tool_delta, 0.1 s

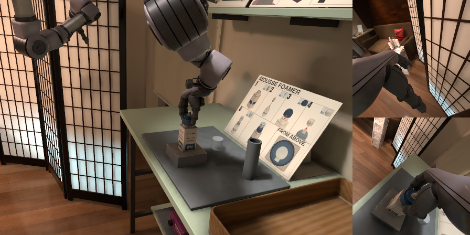R 63 329 858, 0 100 -1, -45 1 89, 40, tips 15 20 124, 23 74 125, 5 75 125, -12 43 55, -28 40 51. L -487 152 1393, 12 94 33, 94 0 -35, 96, tips 15 12 123, 26 -105 124, 5 -106 125, -16 -106 122, -40 -102 103. Base. Camera 495, 2 36 93, 100 -6 0

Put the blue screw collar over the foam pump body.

R501501502500499552486t505534489i499483496m500483494r500500500l500500500 L500499500500500500500 B500500500
